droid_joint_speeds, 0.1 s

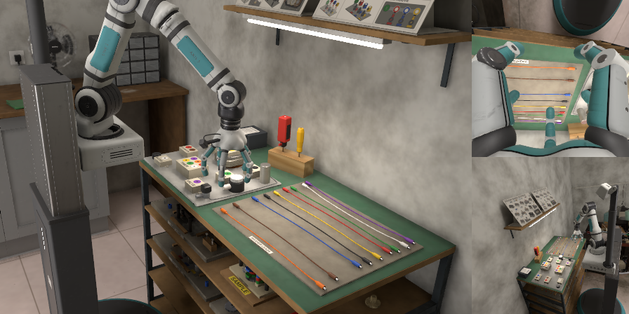R joints 49 15 120 2 46 -94, 350 -321 214, -1 4 -100, 72 69 2, 123, tips 0 -72 147, 65 -21 147, 40 55 147, -40 55 147, -65 -21 147. Torso joints 750. Base. Camera -353 -1459 817, 50 78 -38, 85 -53 2

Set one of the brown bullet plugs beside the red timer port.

[-0.23, 0.07, -0.01, 0.10, -0.03, 1.59, 0.33, 0.000, 0.024, 0.000, -0.028, 0.010, 0.000, -0.028, -0.026, 0.000, 0.028, -0.026, 0.000, 0.028, 0.010, 0.000, 0.000, 0.000, 0.000, 0.00]
